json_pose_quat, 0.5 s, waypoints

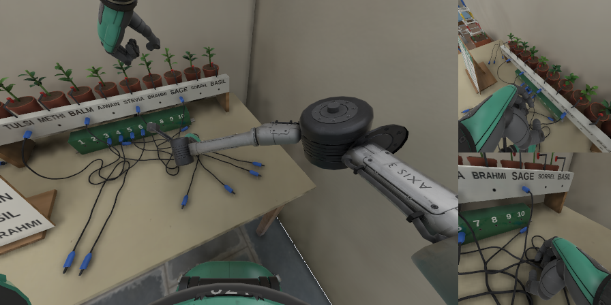R 540 183 17, 20 47 -86, 91 -41 -1, 10, tips 17 29 107, 18 65 108, 6 44 74, -10 40 66, -22 39 59. L 571 206 347, 53 -23 -82, 0 -96 27, 15, tips 17 -26 106, 17 -68 108, 7 -44 74, -10 -40 66, -21 -40 59. Base. Head 0 43. Camera 137 0 490, 64 0 -77, 0 -100 0
{"right": {"position": [0.540, 0.183, 0.017], "rotation": [0.150, -0.810, -0.522, -0.220], "gripper": 0.010, "thumb": [0.017, 0.029, 0.107], "index": [0.018, 0.065, 0.108], "middle": [0.006, 0.044, 0.074], "ring": [-0.010, 0.040, 0.066], "little": [-0.022, 0.039, 0.059]}, "left": {"position": [0.571, 0.206, 0.347], "rotation": [0.131, 0.953, 0.038, 0.272], "gripper": 0.015, "thumb": [0.017, -0.026, 0.106], "index": [0.017, -0.068, 0.108], "middle": [0.007, -0.044, 0.074], "ring": [-0.010, -0.040, 0.066], "little": [-0.021, -0.040, 0.059]}, "base": [0.000, 0.000, 0.000], "head": [0.001, 0.750]}

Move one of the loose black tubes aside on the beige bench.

{"right": {"gripper": 0.002, "thumb": [0.017, 0.034, 0.107], "index": [0.019, 0.056, 0.108], "little": [-0.021, 0.039, 0.059]}, "left": {"middle": [0.007, -0.044, 0.075], "ring": [-0.010, -0.040, 0.065]}}
